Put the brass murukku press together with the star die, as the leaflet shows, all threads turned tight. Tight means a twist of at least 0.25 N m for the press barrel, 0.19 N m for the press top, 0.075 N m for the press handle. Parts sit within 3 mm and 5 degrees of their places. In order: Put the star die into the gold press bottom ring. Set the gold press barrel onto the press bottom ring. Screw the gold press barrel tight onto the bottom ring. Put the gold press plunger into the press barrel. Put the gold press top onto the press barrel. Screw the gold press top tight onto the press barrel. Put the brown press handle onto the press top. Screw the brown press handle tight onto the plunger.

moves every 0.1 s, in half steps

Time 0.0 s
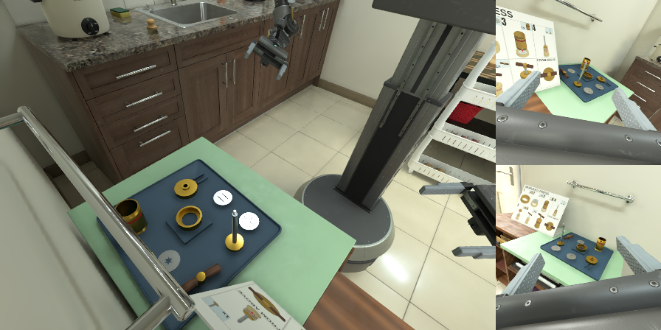C545 R518579439471507405413456523110e532527546 L591590309400507500499490600110e717558326

R500500500500500500497
R499498488504500496500 L493496510500500498500
R496494468509502490500 L483492525500498494500
R493490446515502485500 L470488542499496490500
R492488431519504479496 L461486554499496488496
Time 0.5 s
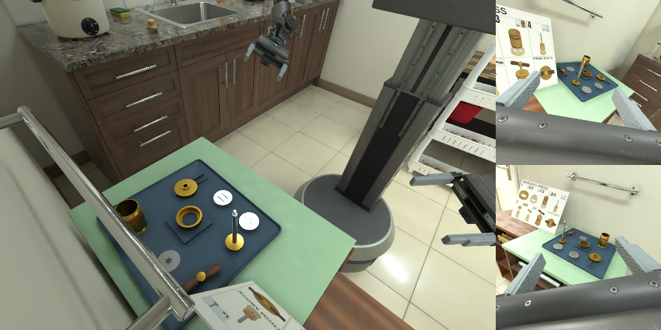C545 R517578431471516406410461521103e530527545 L587589315401512498497491600110e716559326

R488484419523506475500 L454484566499496486500
R489482405526508469494 L448480575501494484492
R490478397530508468500 L441478585499494482500
R490478395532510468494 L439476587499494480496
R488478397532512472500 L439476585499494480500
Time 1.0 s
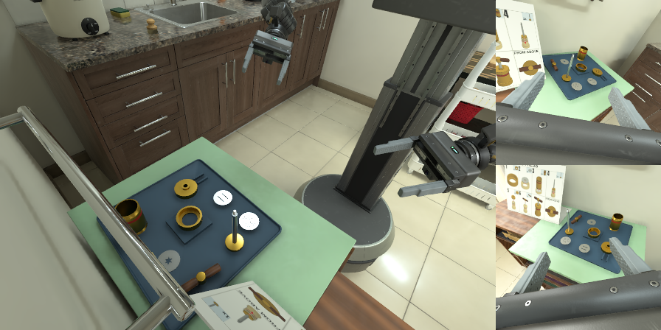C545 R514573407471545415404481522091e521532532 L573584334404526493491492599098e705567330

R487480403529514474500 L443478581499494482500
R487480409529514474494 L446480579499492482497
R487480413527516475500 L446478579499492482500
R485480415527516477495 L443478583499492482496
R488484423527516479500 L446478577499492482500
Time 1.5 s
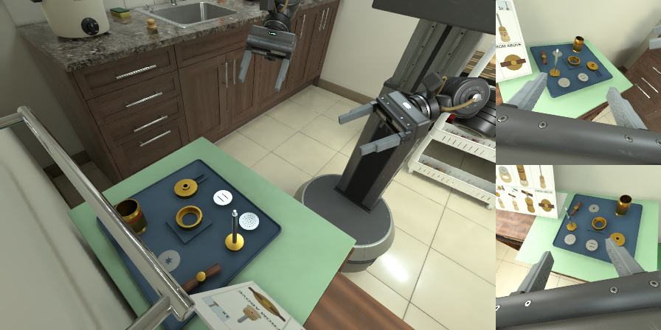C545 R511569386473566430405494531080e503529493 L560579353409539487484495599091e683579344

R492484433525514481496e468438350 L452480571499494484497
R495488448521512485500e480436385 L461482560499496488500e411510545
R496490460517510489500e489440415 L467486550499496490500e406474465
R498492464515510491494e494444430 L472486543498496492497e379434399
R496492462512508493500e498446434 L472490541501494490500e350400386
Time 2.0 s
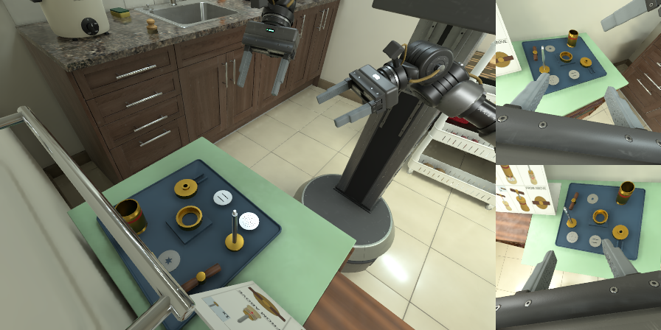C545 R510565372475580445409499540070e499515465 L549574369414549483479498598085e658577345

R496494466510508493500e501452444 L472492537501494490497e337384413
R497496482 L474492535499494490500e347386450
L480492531498496492500e377402479
L489494519
hold
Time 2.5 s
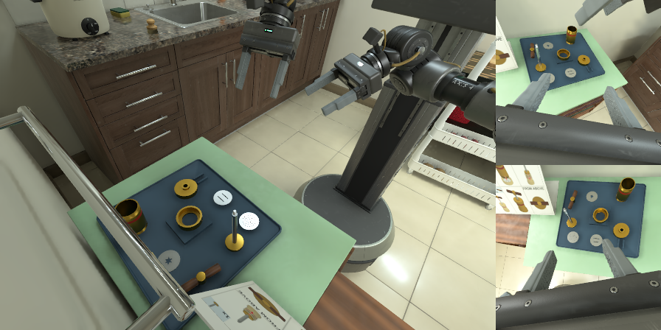C545 R509564368476582448410500543070e499509458 L544572376418554480476500597082e626554333

L502500500
R502500496502500500500
hold
hold
hold
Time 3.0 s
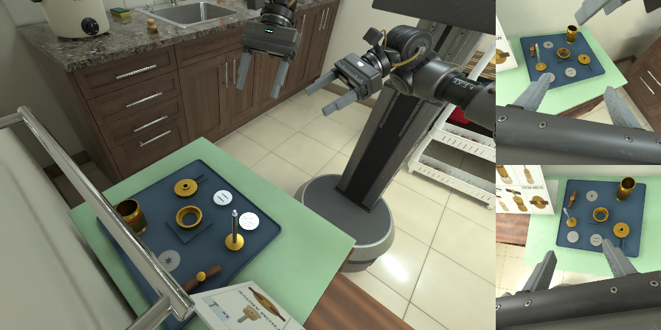C545 R509565368476583449410500543070e499509457 L544572375418554480476500597082e626554333

hold
B502500500
B510500500
B524500500
B539500500
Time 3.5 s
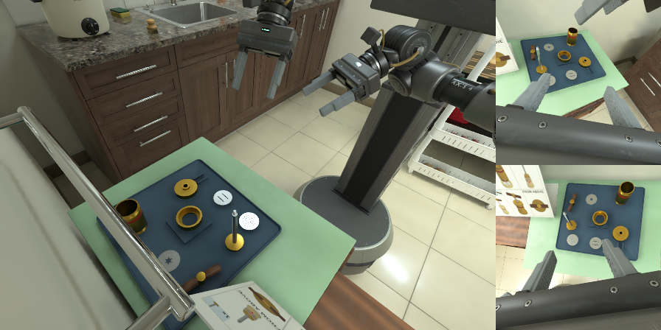C545 R505563365475582449410500543070e496509454 L541571372418553480476500597082e623554330

B551500500
B557500500
B560500500
B559500500
R504496502 B553500500
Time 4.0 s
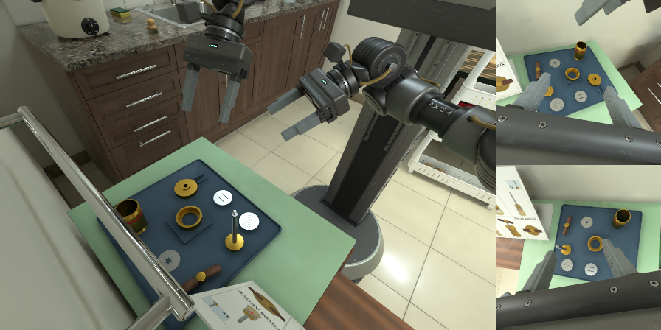C545 R482565343476583449410500543070e474509435 L517572350418554480476500597082e602554310

B544500500
B529500500
B515500500
hold
hold
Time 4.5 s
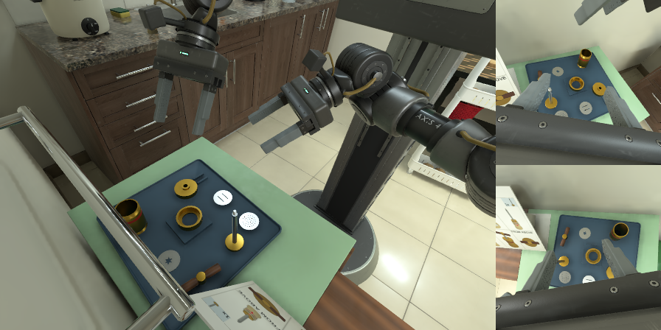C545 R474565335476583449410500543070e464508425 L509573343418554480476500597082e592554301

hold
hold
hold
hold
hold
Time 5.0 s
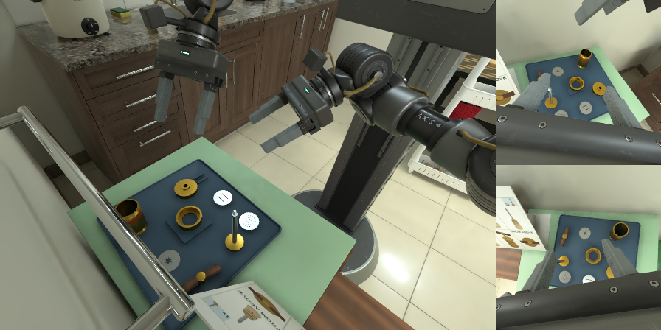C545 R474565336476583449410500543070e464508425 L509573343418554480476500597082e592554301

hold
hold
hold
hold
R500504500 L500504500e500504500
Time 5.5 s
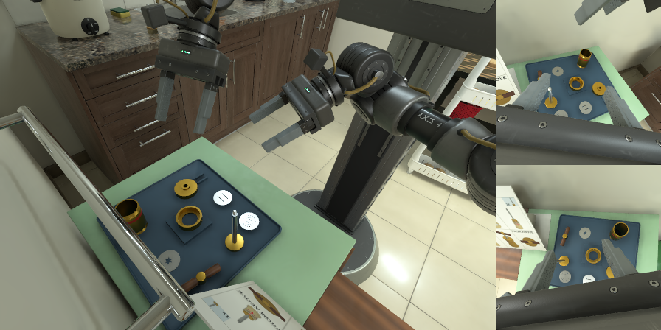C545 R474565336476583449410500543070e464508425 L510572343418554480476500597082e592554301

R502512500e500514500 L502512500e500514500
R502526500e500526500 L502526500e500526500
R500538500e500538500 L500538500e502540500
R498550500e500546502 L498550500e514558505
R498556500e500552502 L498556500e526572509
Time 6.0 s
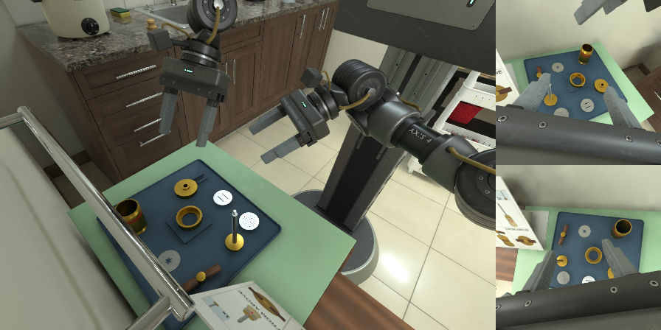C545 R475574336476583449410500543070e464516425 L510582343418554480476500597082e593562302

R500550500e500550502 L500550500e518562507
R502542500e500544500 L502544500e506550502
R502542500e500544500 L502542500e500544500
R500542500e500542500 L500542500e498540498
R500544500e500544500 L500542500e500542500
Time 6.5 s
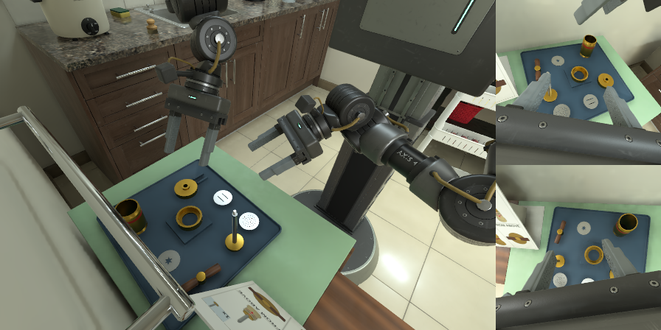C545 R475585336476583449410500543070e465528425 L510593343418554480476500597082e595576302

R500540500e500542500 L500540498e498542500
R502542500e500544500 L500542500e500544500
R500542500e500542500 L500544500e502546500
R500546500e500544500 L500546500e502546500
R500544500e500544500 L500544500e500544500
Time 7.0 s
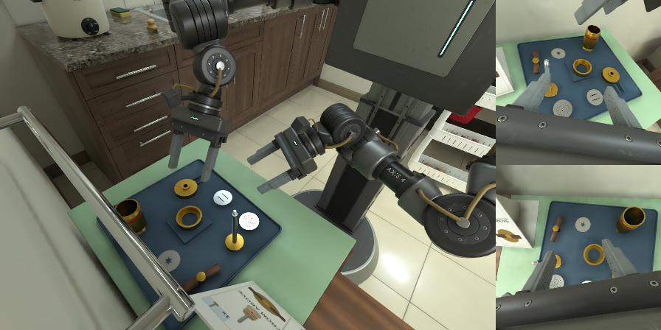C545 R475596336476583449410500543070e464538425 L510604343418554480476500597082e595587303

R500542500e500544500 L500542500e498540498
R500542500e500542500 L500542500e498542500
R500544502e500544500 L500544500e500544500
R500542500e500542500 L500542500e496542500
R500540500e500542500 L500540500e490536495
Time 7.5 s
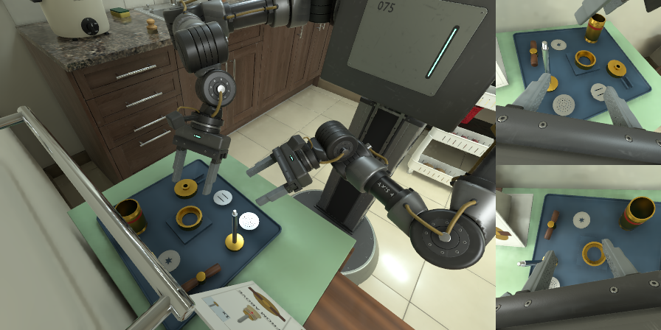C545 R475607336476583449410500543070e464549426 L510615343418554480476500597082e595598302

R502534500e498538498 L500534500e474518491
R502522500e500528498 L500522500e478508491
R500510500 Le488504497
hold
hold
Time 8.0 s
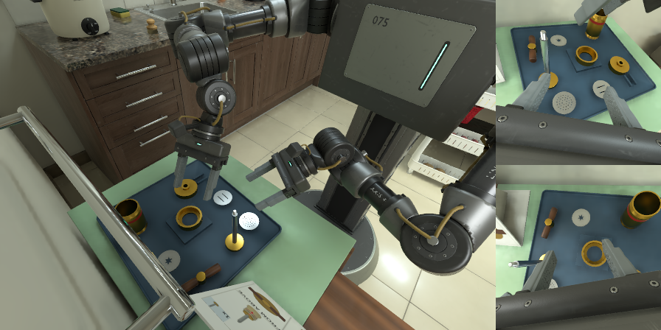C545 R475611336476583449410500543070e464555425 L510619343418554480476500597082e591601301

L502502500
hold
hold
R495516488500502500500e500500494
R487532475498504500500e505510488 L500500500
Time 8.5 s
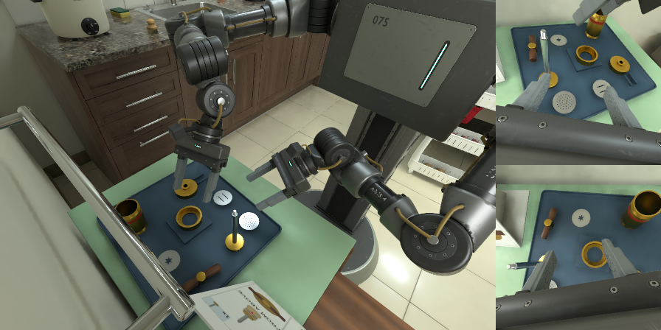C545 R474612335476583449410500543070e464555425 L510619343418554480476500597082e591600301

R478546465498508502500
R474554459498508502500
R473562452498510502500
R469566448496510502500
R471566448496510502500
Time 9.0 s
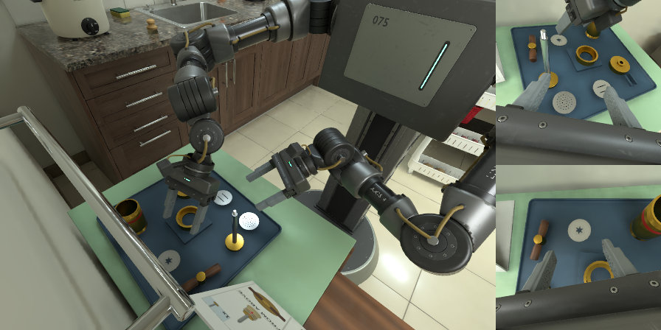C545 R468626324471582450413500550070e468563418 L510619343418554480476500597082e592601301

R472558454496510504500
R474552459496508504500
R478546465496506502500
R482540467496506502500
R485536473498506502500
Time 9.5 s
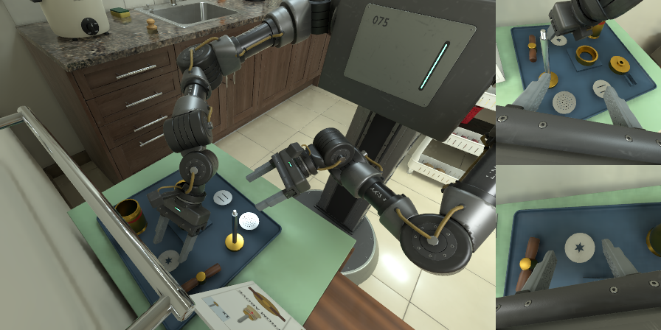C545 R461640313466580450417500556070e473571410 L510619343418554480476500597082e592601301

R489528477498504502500
R491520483498504500500
R494512492
hold
hold
hold
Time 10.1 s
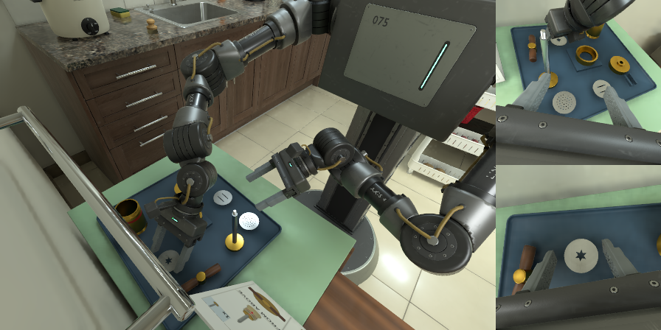C545 R460643311465579450418500558070e476573407 L510619343418554480476500597082e592601301

R500506500
R500512500
R500514500
R500510498
R500506498
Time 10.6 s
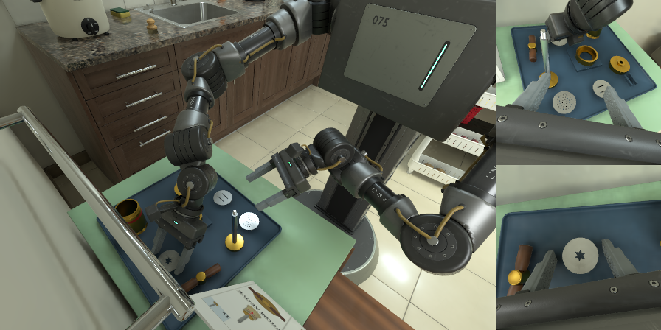C545 R459646311465579450419500558070e477574407 L510619343418554480476500597082e592601301

hold
hold
hold
R500502500500498500474
hold
R500502500500500500500
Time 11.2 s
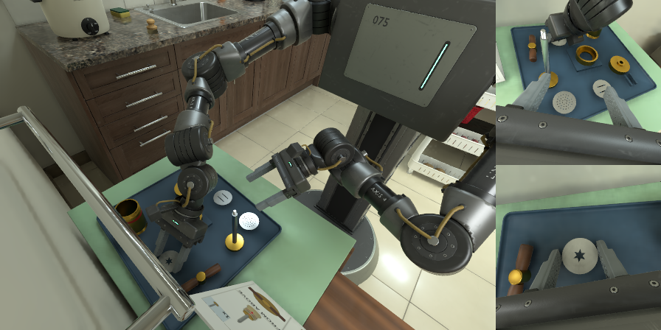C545 R460646310465579450418500557054e477574407 L510619343418554480476500597082e592601301

hold
hold
hold
R502496504502500498500
R503482510504500496500
R505472518508500494500
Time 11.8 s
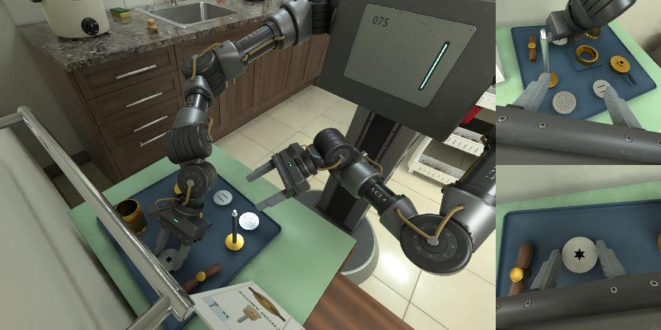C545 R460644312466580451418500558053e476573407 L510619343418554480476500597082e592601301

R508472532513502491500
R514478545519504485500
R515478553523504481500
R515476555525504481500
R517478555523504483500
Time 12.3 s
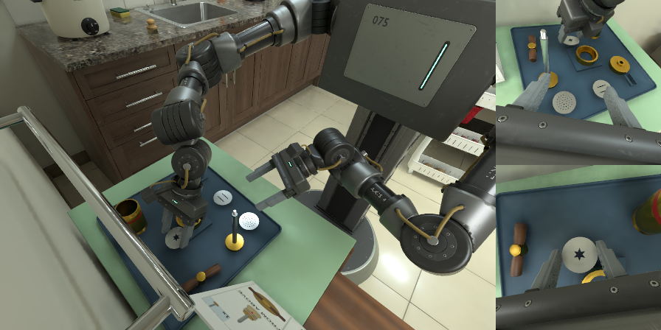C545 R463638322475590464420501560053e474567407 L510619343418554480476500597082e592601301

R515478551523504485500e494468492
R515480547521502485500e493458490
R514482541519502485500e493454490
R512486537517502487500e494460492
R508488531515504489500e496464492
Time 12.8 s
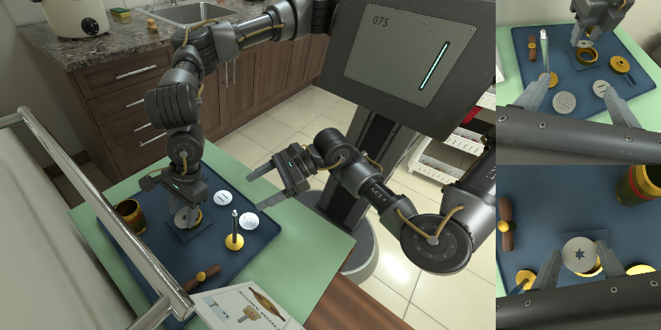C545 R466634333485597480421501561053e472558406 L510619343418554480476500597082e592601301

R507492526512502493500e498472492
R505500518508502494500e498480494
R505512510506500496500e502492494 Le502500498
R502514504e502498494
R500510500502500498500
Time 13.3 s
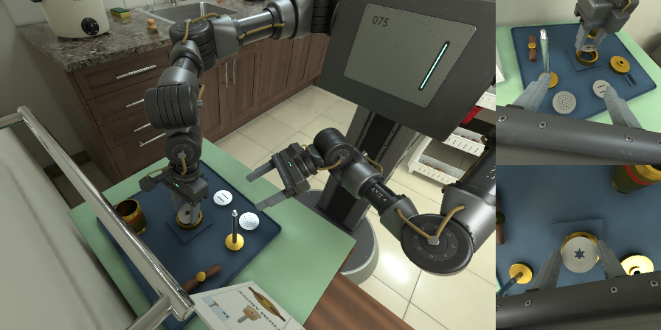C545 R467635337490599488422500562053e472554404 L510619343418554480476500597082e592601301

R500502500
hold
hold
R500510502
R500522502e500502504
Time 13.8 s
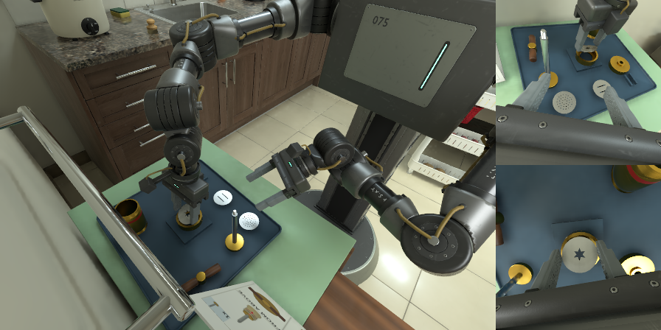C545 R468636338490599488422500563053e472554404 L510619343418554480476500597082e591600301

R500526504
R500518500500500500514e500496502
Le504504502
hold
hold
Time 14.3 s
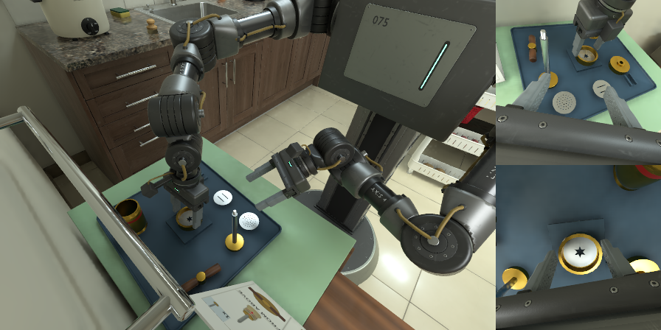C545 R467639338490599488422500563067e472554404 L510619343418554480476500597082e592601301

hold
hold
R496480500494500506500
R490460497487500509500
R476444497483500513500
